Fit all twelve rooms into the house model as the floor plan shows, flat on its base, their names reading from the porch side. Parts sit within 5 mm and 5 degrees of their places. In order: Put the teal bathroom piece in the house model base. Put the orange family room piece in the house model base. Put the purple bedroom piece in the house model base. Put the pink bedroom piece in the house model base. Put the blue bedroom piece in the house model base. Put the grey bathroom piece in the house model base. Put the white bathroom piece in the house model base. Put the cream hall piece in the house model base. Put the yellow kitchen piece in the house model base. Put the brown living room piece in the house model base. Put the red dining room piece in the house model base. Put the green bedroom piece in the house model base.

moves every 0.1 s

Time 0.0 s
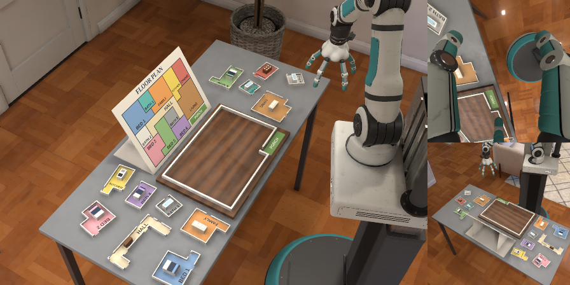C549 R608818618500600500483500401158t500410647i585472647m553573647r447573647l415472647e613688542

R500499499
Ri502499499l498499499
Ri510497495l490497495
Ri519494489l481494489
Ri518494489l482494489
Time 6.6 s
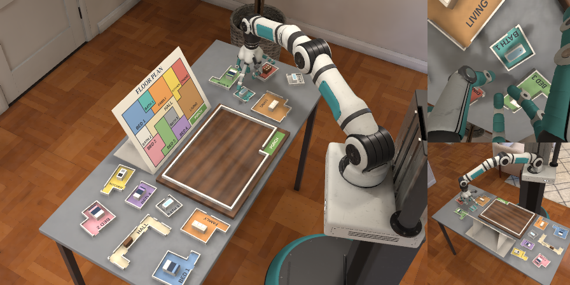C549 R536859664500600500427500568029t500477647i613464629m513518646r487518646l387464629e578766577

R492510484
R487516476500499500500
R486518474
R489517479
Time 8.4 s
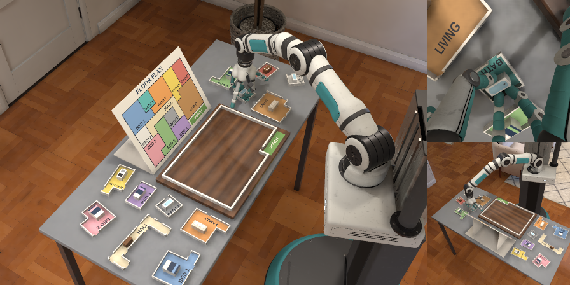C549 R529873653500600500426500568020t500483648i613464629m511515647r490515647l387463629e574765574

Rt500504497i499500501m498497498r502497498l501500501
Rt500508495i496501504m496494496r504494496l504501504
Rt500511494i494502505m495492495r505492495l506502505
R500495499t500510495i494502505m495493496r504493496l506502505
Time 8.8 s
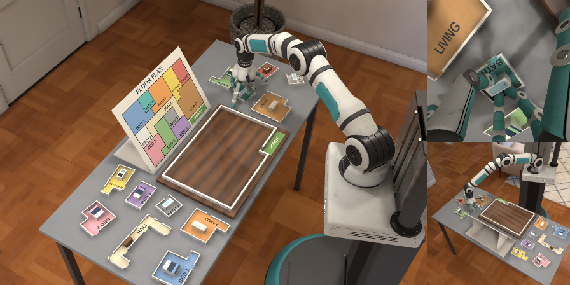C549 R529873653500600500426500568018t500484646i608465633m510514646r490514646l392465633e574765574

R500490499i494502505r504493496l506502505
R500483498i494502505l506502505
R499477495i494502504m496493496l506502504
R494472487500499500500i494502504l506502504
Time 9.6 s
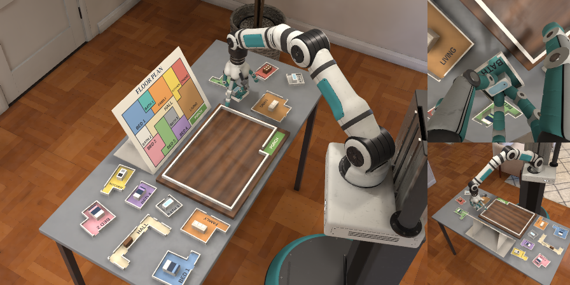C549 R521857639500600500424500565017t500484646i595469642m509514646r490514646l405469642e572748564

R472493448500497500500i494502503l506502503
R472497448500497500500
R472499448499496500500
R472499447499496500500
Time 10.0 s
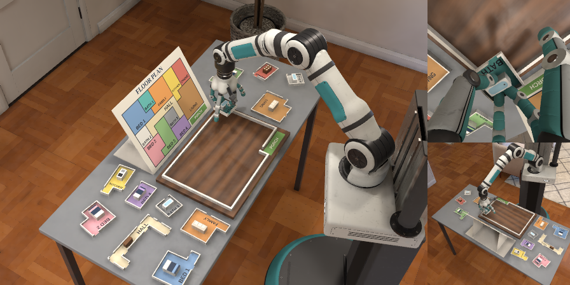C549 R506856614500600500420500560017t500484646i589471645m509514646r490514646l411471645e567740553

R471499447500497500500
R471498447500497501500
R472499448499497501500
R472499448499496500500
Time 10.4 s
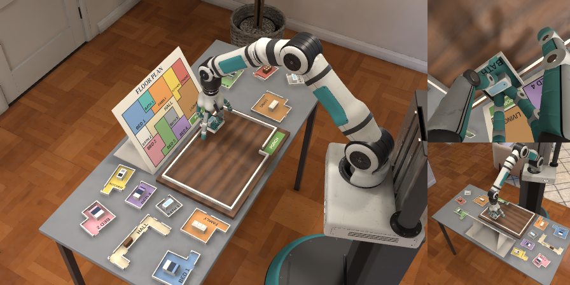C549 R493856591500600500417500556017t500484646i589471645m509514646r490514646l411471645e562735542

R472499448500496500500
R473501449500497500500m498492496r503492496
R474503452500497501500
R478507460499497501500
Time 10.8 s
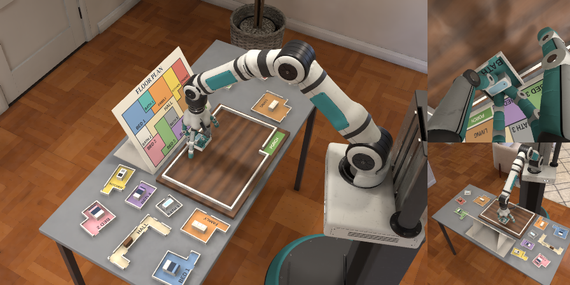C549 R481857569500600501415499552017t500483647i589471645m510514646r491514646l411471645e556735532

R484511470499498500500
R491512483
R497511492
R500506498
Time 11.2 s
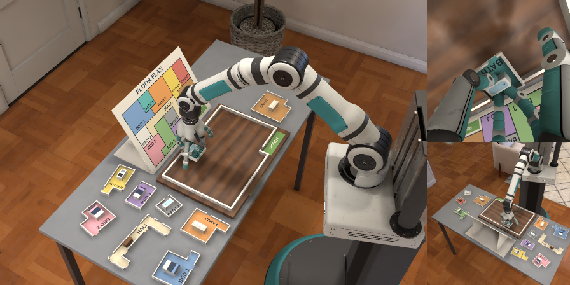C549 R477862563500600501414500551017t500483647i589471645m510513646r491514646l411471645e552738529

hold
hold
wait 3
R501499501
hold
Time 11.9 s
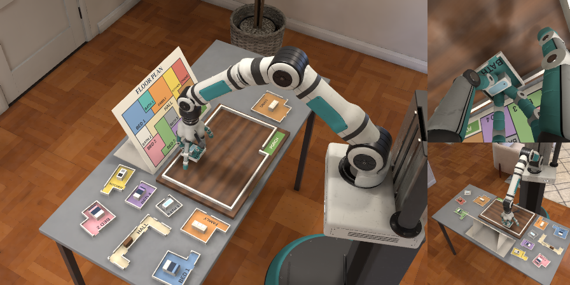C549 R477863563500600500414500551017t500483647i589471645m510513646r491514646l411471645e551738529

R501500501
hold
Rt500510494m498493497r502492496
hold
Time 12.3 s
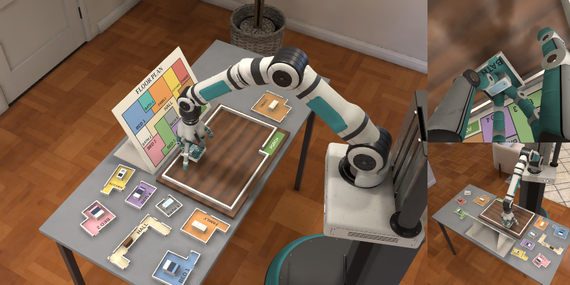C549 R477863563500600500414500551017t500483646i589471645m510514646r490514646l411471645e551739530

R500500500
R499501501501501499500
R500502501
R500502501500500499500
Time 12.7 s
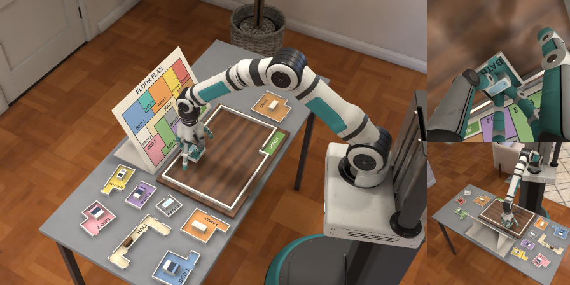C549 R477864563501600501415501552017t500483646i589471645m510514646r490514646l411471645e550740530

R501502500
R501503500
R501505500
R500505501
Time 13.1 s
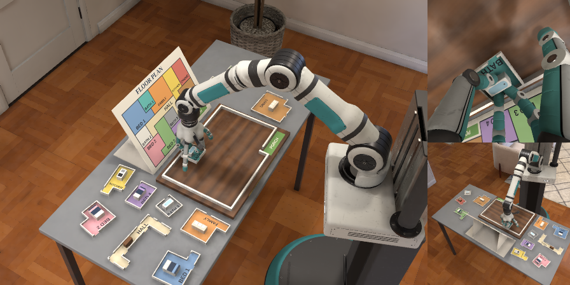C549 R477866564502600501415501552017t500483646i589471645m510514646r490514646l411471645e550741530

R500504501
R500503501
R500504500
R500504500
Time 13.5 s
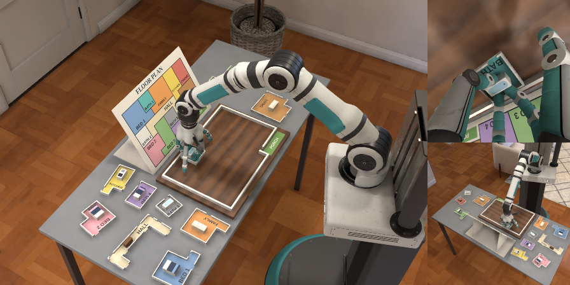C549 R476868564502600501415501552017t500483646i589471645m510513646r490514646l411471645e549742531

R501503500
hold
R501499500
hold
hold
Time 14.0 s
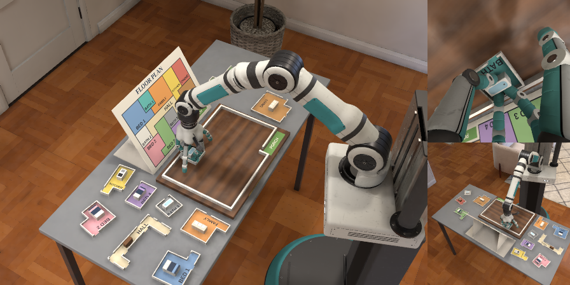C549 R476868564502600501415501552018t500483646i589471645m510513646r490514646l411471645e549743531

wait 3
R501499500t500509496r501493497
Rt500504498m499497499r500497499
R501498500t500500499m500501500r500501500
Rt500499500
Rm501501500r500501500
Rt500499500r499500500
R501495500t500498500m502501500r498501500
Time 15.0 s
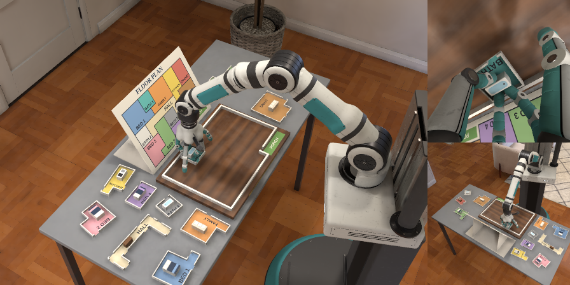C549 R476868564502600501415501552021t500481647i589471645m510515646r490515646l411471645e549742531

R501491500t500494500i504499498m504504500r496504500l496499498
R501486498500499500500i513496493m504505500r496505500l487496493
R501483495500497500500i516495490l484495490
R503483484500492500500i515495490l485495490
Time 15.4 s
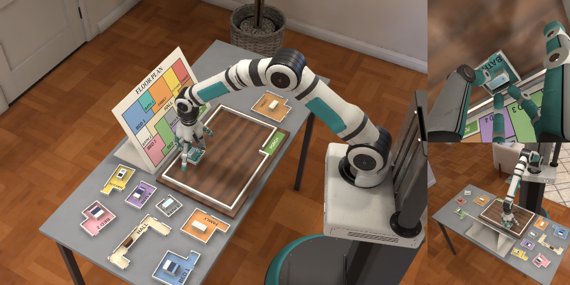C549 R476864563502600501414501551031t500476647i596469642m514518646r486518646l404469642e550739529

R505487472500485500500i512496491l488496491
R506491459499477500500i509497493l491497493
R507494448499471500500
R508497442499467500500
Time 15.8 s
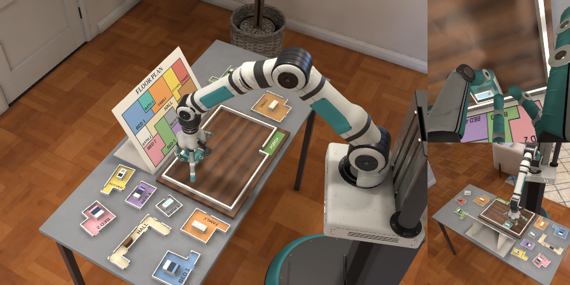C549 R478859546501600501402501520034t500475647i612464630m515520646r485520646l388464630e553732521

R509499439499466500500i501500499l499500499
R510499439499466500500
R510499439499465500500
R509499440499465500500i502499498l498499498
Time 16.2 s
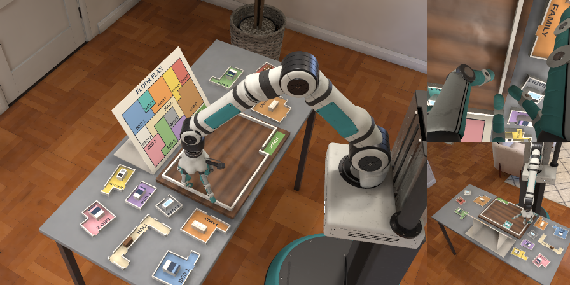C549 R482859519501600501405501468034t500475647i611464631m515520646r485520646l389464631e556727509

R509500440499466500500
R509499442499467501500
R508499445499469501500i501500499l499500499
R507499455499475500500
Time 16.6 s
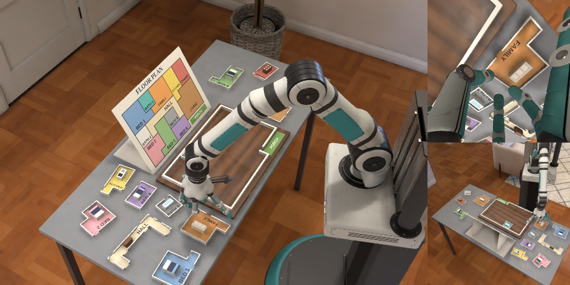C549 R485859493500600501433500426034t500475647i613463629m515520646r485520646l387463629e558725497

R505499467499481500500
R503499482499489500500
R502499493499495500500
R502499498
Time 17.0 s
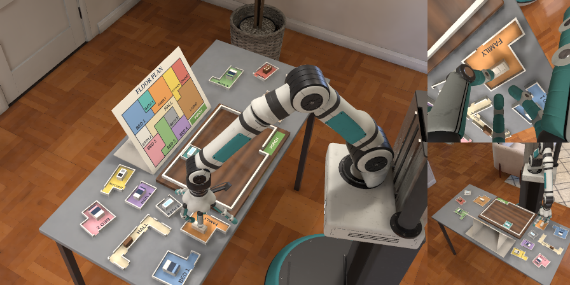C549 R486859484500600500448500415034t500475647i613463629m515520646r485520646l387463629e558725493

hold
hold
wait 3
R501499502
hold
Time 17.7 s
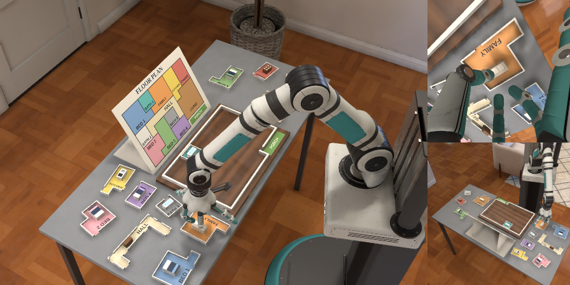C549 R486859483500600500448500414034t500475647i613463629m515520646r485520646l387463629e559725493

hold
hold
R501504501
R501511500
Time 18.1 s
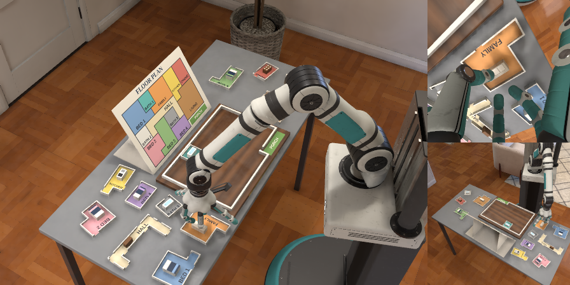C549 R486861484500600500448500414034t500475647i613463629m515520646r485520646l387463629e558725493

R501517500
R501520500
R500520500
R501518500
